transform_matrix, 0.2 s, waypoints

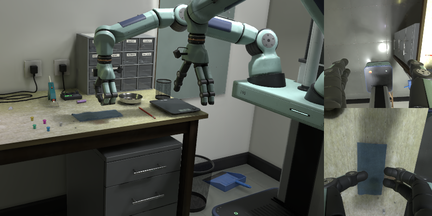R 762 -424 63, -1 0 -100, 0 100 0, 36, tips 0 -36 161, 15 23 160, -15 23 160. L 605 -22 199, 0 0 -100, 0 -100 0, 152, tips 0 92 177, 15 -91 178, -15 -91 178. Camera 1405 999 532, -53 -80 -29, -84 54 6
right matrix: -1.000 0.001 -0.006 0.762 0.001 1.000 0.003 -0.424 0.006 0.003 -1.000 0.063; gripper: 0.036; thumb: 0.000 -0.036 0.161; index: 0.015 0.023 0.160; middle: -0.015 0.023 0.160
left matrix: 1.000 -0.001 0.001 0.605 -0.001 -1.000 0.000 -0.022 0.001 0.000 -1.000 0.199; gripper: 0.152; thumb: 0.000 0.092 0.177; index: 0.015 -0.091 0.178; middle: -0.015 -0.091 0.178

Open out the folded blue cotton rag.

right matrix: -1.000 0.001 0.000 0.771 0.001 1.000 0.001 -0.421 0.000 0.001 -1.000 0.056; gripper: 0.026; thumb: 0.000 -0.028 0.159; index: 0.015 0.019 0.160; middle: -0.015 0.019 0.160
left matrix: 1.000 -0.001 0.000 0.605 -0.001 -1.000 0.000 -0.021 0.000 0.000 -1.000 0.200
